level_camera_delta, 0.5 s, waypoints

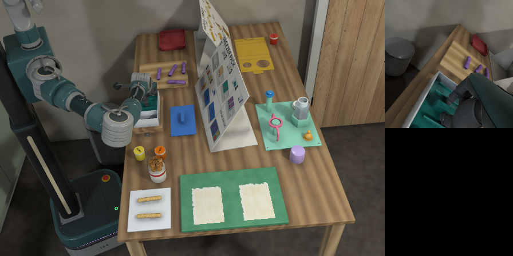R -293 1141 1317, 0 100 1, -4 -1 100, 4, tips 15 32 124, 16 57 126, 6 45 63, -10 43 56, -22 42 51. Base. Camera 1995, -6 71 71, 100 8 0

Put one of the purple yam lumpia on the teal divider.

R501500500500500500508t500496500i499506500m500499505r500498506l500498504 B500500500
